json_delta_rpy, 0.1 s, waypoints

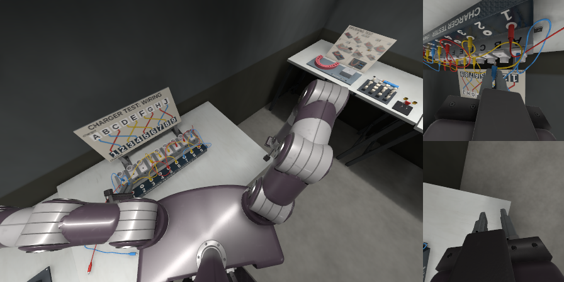R 365 -420 183, 37 -28 -89, -61 -80 0, 32. L 269 383 149, 84 -1 -54, 8 99 11, 11. Base. Camera 9 -9 907, 52 -8 -85, -15 -99 0

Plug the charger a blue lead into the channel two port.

{"right": {"position": {"x": 0.8, "y": -0.6, "z": -0.6}, "rotation": {"roll": 0.1, "pitch": -0.1, "yaw": 0.2}}, "left": {"position": {"x": 11.8, "y": -18.3, "z": -62.1}, "rotation": {"roll": -7.0, "pitch": -9.8, "yaw": -3.1}, "grip": 0.00}, "base": {"forward": 0.0, "left": -0.1, "turn_left": 0.0}}
